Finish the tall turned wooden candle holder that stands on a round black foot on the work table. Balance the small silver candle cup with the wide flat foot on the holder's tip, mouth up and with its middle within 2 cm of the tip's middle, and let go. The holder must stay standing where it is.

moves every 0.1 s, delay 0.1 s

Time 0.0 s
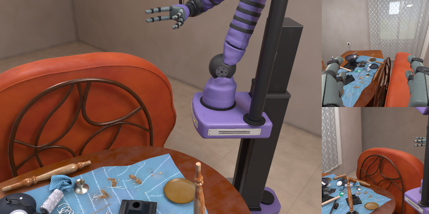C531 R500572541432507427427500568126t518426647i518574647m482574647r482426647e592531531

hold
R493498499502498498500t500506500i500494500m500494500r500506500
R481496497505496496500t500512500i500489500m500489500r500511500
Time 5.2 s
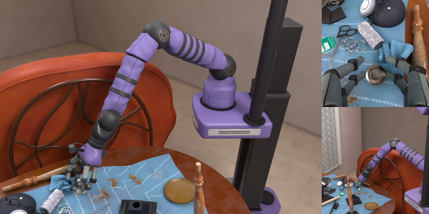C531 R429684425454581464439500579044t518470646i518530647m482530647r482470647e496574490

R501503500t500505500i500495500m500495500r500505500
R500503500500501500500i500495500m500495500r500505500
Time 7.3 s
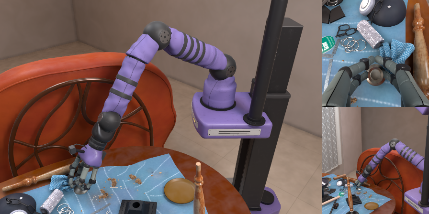C531 R429686425454581465439500579000t518492647i518506647m482522646r482479646e497574489

Rt500503499i500493498m500494499r500506499
Rt500503499i500494498
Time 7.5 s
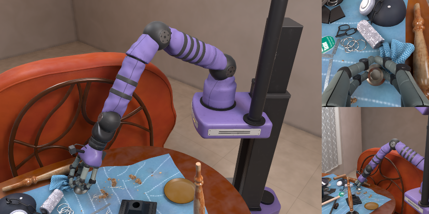C531 R429686425454581465439500579000t518492646i518505646m482521646r482480646e497574489

hold
hold
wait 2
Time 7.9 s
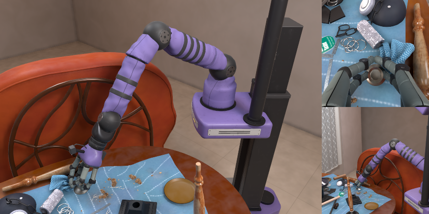C531 R429686425454581465439500579000t518492647i518504647m482520647r482480647e497574489

R501491500
R502480500i500495497
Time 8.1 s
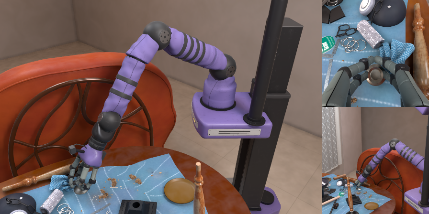C531 R429685424454581465439500579000t518492647i518504647m482521647r482480647e497574489

R503470500
R506463498
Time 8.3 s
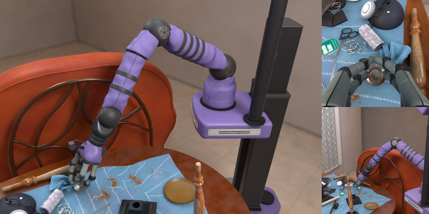C531 R429680424454581465439500579000t518492647i518504647m482520647r482480647e497572492

R511457496500498500500i500496498
R515452495501497499500t500503498
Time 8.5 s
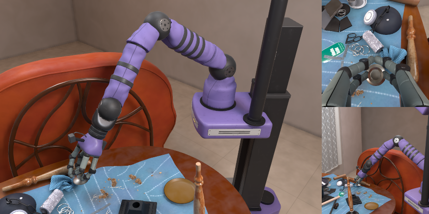C531 R431671424454581464439500579000t518492647i518504646m482520647r482480647e497568497

R519451493501496498500
R523453491500495498500
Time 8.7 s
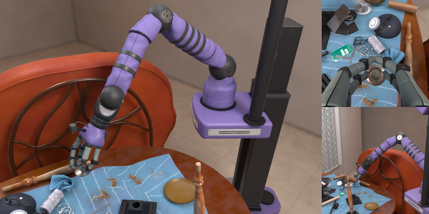C531 R434660423455582464437500578000t518492646i518505646m482520647r482480647e499563502

R527455490500494499500t500502499
R530457489500494499500
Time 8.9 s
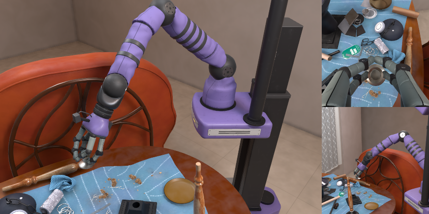C531 R440650420458582462434501575000t518492646i518505646m482520647r482480647e501558507

R532459488500494498500
R533461487500494498500e516483508
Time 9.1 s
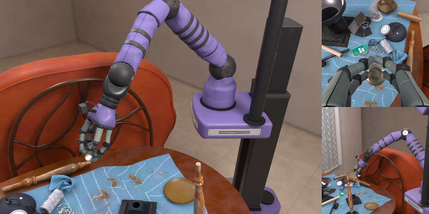C531 R447640418460582460430501572000t518492646i518505646m482520647r482480647e504554510

R535463486501493498500
R538465486501493498500
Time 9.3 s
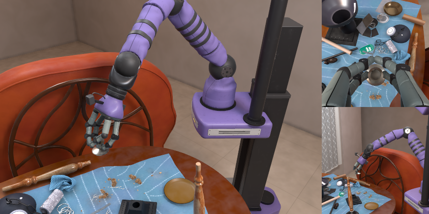C531 R455632415463583458427502568000t518492646i518505646m482520647r482480647e508550512

R539468486500493498500
R541470485500493498500
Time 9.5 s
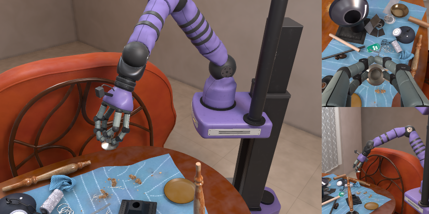C531 R463624412466584457423503564000t518492646i518505646m482520647r482480647e511547513

R541472484500494498500
R542473484500493498500
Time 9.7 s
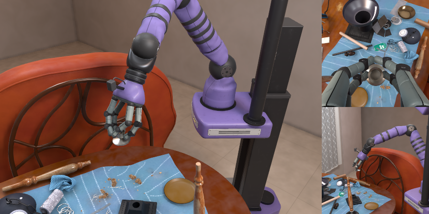C531 R473618408470584455420503560000t518492646i518505646m482520647r482480647e514544514

R544475483501493498500
R545478483501494498500e516492493
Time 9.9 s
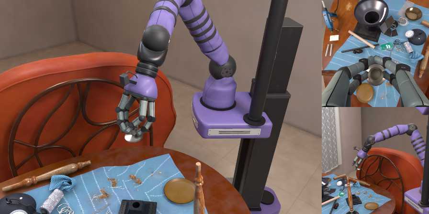C531 R482612405473585454417504556000t518492646i518505646m482520647r482480647e517542514

R547481482500494499500t500502499i500496498
R547483483500494499500
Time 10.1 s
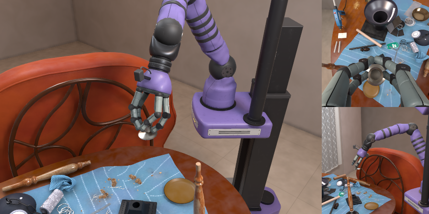C531 R493607401476585453415505552000t518492646i518505646m482520647r482480647e521541512

R546486483500495498500
R545489482500495498500
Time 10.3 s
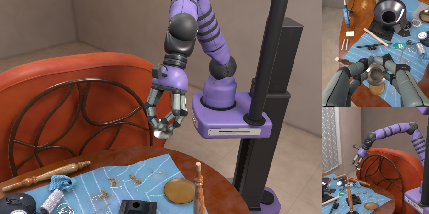C531 R503604397479585452413506548000t518491646i518504646m482520647r482480647e524539510

R542492484500496499500
R537496487500497500500
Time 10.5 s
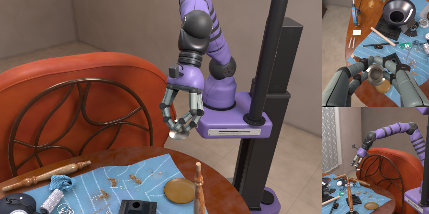C531 R513602393482586452411507545000t518491646i518504646m482520647r482480647e526539507

R531499489500498500500
R525500490
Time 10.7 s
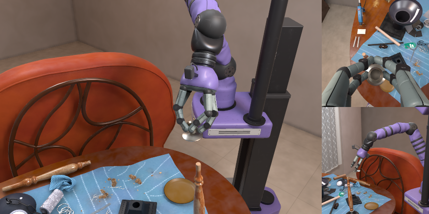C531 R521601391483586451410506543000t518491646i518504646m482520647r482480647e529539505

R518501493
R513501496
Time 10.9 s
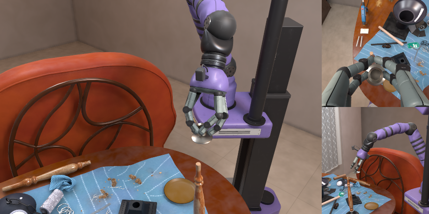C531 R526601389483586451410507543000t518491646i518504646m482520647r482480647e530539502

R507501498
hold
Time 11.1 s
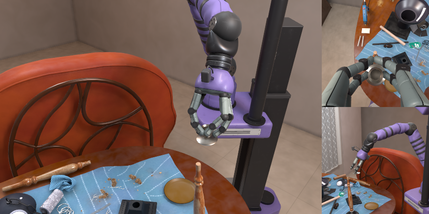C531 R529601388483586451410507543000t518491646i518504646m482520647r482480647e531539501

hold
Rt500502499
hold
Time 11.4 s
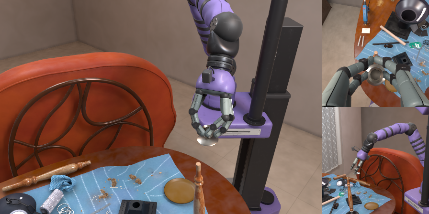C531 R529602388483586451410507543000t518491646i518504646m482520647r482480647e531539501

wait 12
R496501491
R491503481
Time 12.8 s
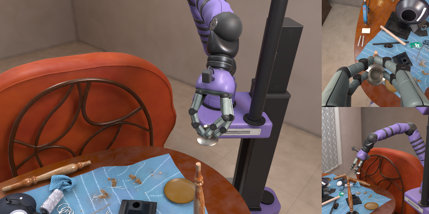C531 R529602388483586451410507543000t518491646i518504646m482520647r482480647e531539501

R488506475
R488506476
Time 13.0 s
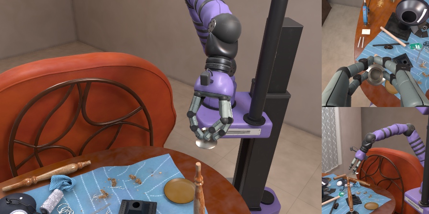C531 R527602384483586451410507543000t518491646i518504646m482520647r482480647e529541497

R491506480500499500500
R493507484
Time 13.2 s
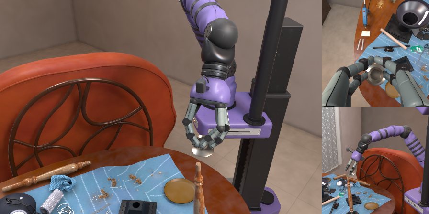C531 R524604378483586452410507543000t518491646i518504646m482520647r482480647e527545492

R495507489500500500500
R498507494
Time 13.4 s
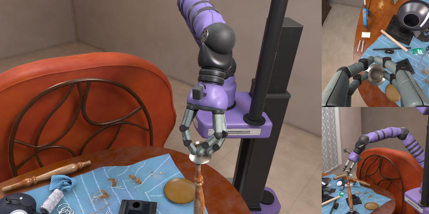C531 R522605375484586452410507542000t518491646i518504646m482520647r482480647e525548488

R499506498
R500504500
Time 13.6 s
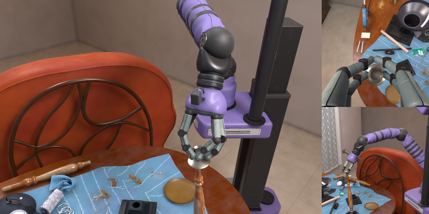C531 R522607373484586452410507543000t518491646i518504646m482520647r482480647e525549486

R501503500
R501503500
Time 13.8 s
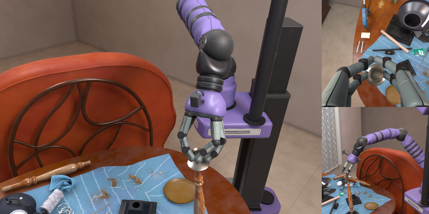C531 R522608373484586452410507543000t518491646i518504646m482520647r482480647e524550486

R501502501
R500502501
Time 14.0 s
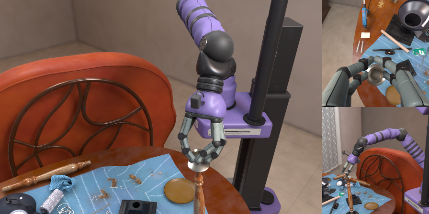C531 R522609373484586452410507543000t518491646i518504646m482520647r482480647e524550486

Ri500497499
hold
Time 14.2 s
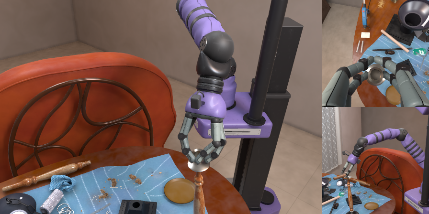C531 R522609373484586452410507543000t518491646i518504646m482520647r482480647e524549486

hold
hold
hold
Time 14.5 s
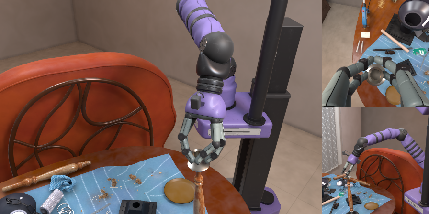C531 R522609373484586452410507543000t518491646i518505646m482520647r482480647e524550486

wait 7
Rt500499500i500500499m500497499r500503499
Rt500487501i500514501m500505500r500495500
Rt500476501i500528501m500512500r500487500
Rt500475500i500530501m500514500r500486500
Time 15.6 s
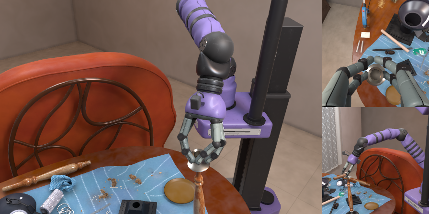C531 R522609373484586452410507543002t518489646i518506646m482521647r482479647e524550486

Rr500489500
hold
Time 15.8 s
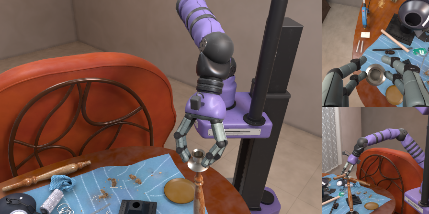C531 R522610373484586452410507543039t518471647i518526647m482529647r482471647e524550486

Rt500499500i500503499
hold
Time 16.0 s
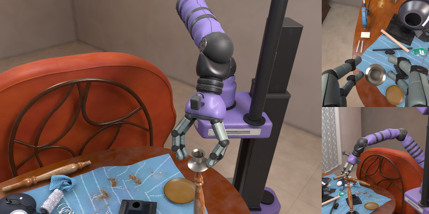C531 R522610373484586452410507543055t518464646i518535647m482534647r482466647e524550486

hold
R502493503
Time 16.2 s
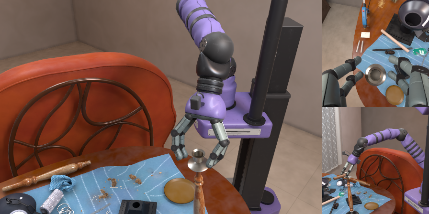C531 R522610373484586452410507543055t518465646i518535646m482535647r482465647e524550486

R503486508
R505479516e509486516
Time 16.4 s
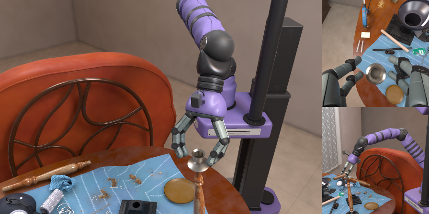C531 R522608374484586452410507543055t518465646i518535646m482535647r482465647e525549487

R507476522
R510475528
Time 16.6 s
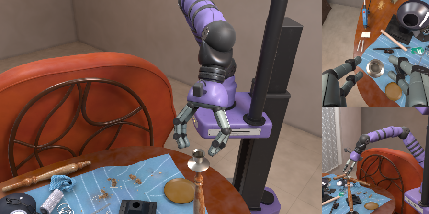C531 R524603378484586451410507543055t518465646i518535646m482535647r482465647e526546490

R510477531
R510481529
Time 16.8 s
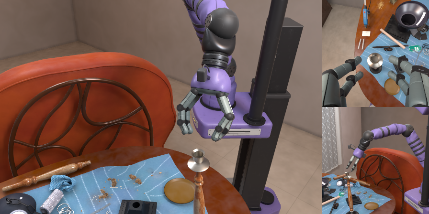C531 R526597385484586451410507543055t518465646i518535646m482535647r482465647e529542496

R509485524
R507490518
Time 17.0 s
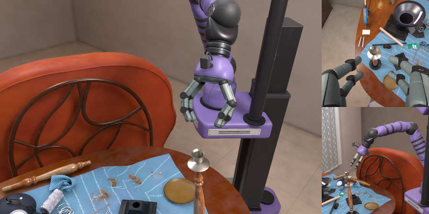C531 R528593391484586451410507543055t518465646i518535646m482535647r482465647e532538503

R505493513
R502496507
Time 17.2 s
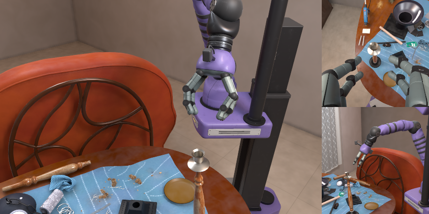C531 R529591394483586451410507543055t518465646i518535646m482535647r482465647e535535507

hold
R500500500
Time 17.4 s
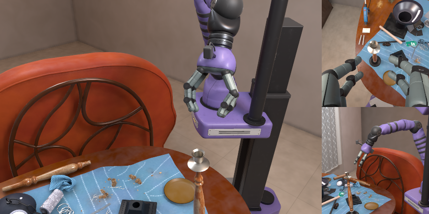C531 R530591396484586451410507543055t518465646i518535646m482535647r482465647e536535509

hold
hold
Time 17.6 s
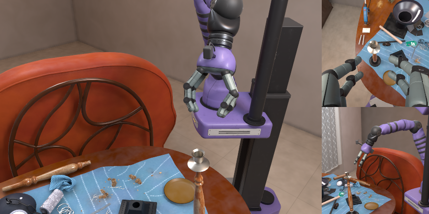C531 R530591395484586451410507543055t518465646i518535646m482535647r482465647e536535509

hold
hold
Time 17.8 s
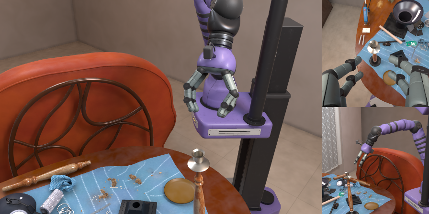C531 R530591395484586452410507543055t518465646i518535646m482535647r482465647e536535509

hold
hold
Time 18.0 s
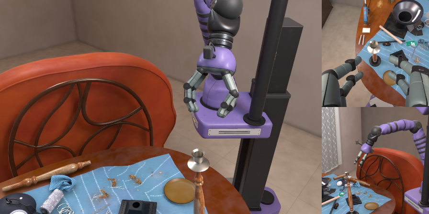C531 R530591395484586452410507543055t518465646i518535646m482535647r482465647e536535509

hold
hold
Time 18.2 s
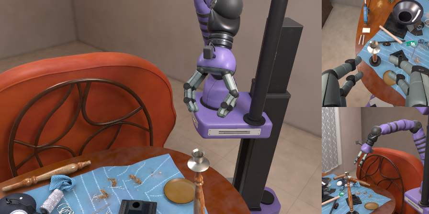C531 R530591395484586452410507543055t518465646i518535646m482535647r482465647e536535509

done
